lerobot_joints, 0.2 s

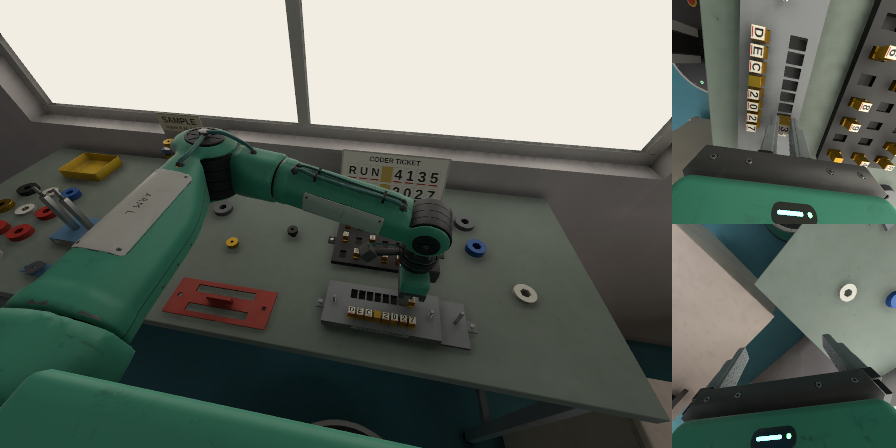R joints 99 91 -83 110 -85 106 -124, 428 -549 231, 0 -1 -100, 58 81 -1, 110. L joints 88 8 -99 105 86 -82 7, 442 -83 56, 1 1 -100, 100 -1 1, 15. Torso joints 626. Base. Camera 134 10 568, 69 12 -72, 17 -99 0
{"right_j1.pos": 99.3, "right_j2.pos": 90.6, "right_j3.pos": -82.7, "right_j4.pos": 110.2, "right_j5.pos": -84.6, "right_j6.pos": 105.8, "right_j7.pos": -124.0, "right_grip.pos": 100, "left_j1.pos": 88.4, "left_j2.pos": 7.7, "left_j3.pos": -98.9, "left_j4.pos": 105.3, "left_j5.pos": 85.5, "left_j6.pos": -81.9, "left_j7.pos": 7.4, "left_grip.pos": 14, "t1.pos": 625.8, "forward.pos": 0.0, "left.pos": 0.0, "turn_left.pos": 0.0}

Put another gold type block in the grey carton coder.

{"right_j1.pos": 99.3, "right_j2.pos": 90.6, "right_j3.pos": -82.7, "right_j4.pos": 110.2, "right_j5.pos": -84.6, "right_j6.pos": 105.8, "right_j7.pos": -124.0, "right_grip.pos": 100, "left_j1.pos": 88.0, "left_j2.pos": 8.0, "left_j3.pos": -98.8, "left_j4.pos": 105.2, "left_j5.pos": 85.5, "left_j6.pos": -81.5, "left_j7.pos": 7.1, "left_grip.pos": 8, "t1.pos": 625.8, "forward.pos": 0.1, "left.pos": -0.1, "turn_left.pos": 0.0}
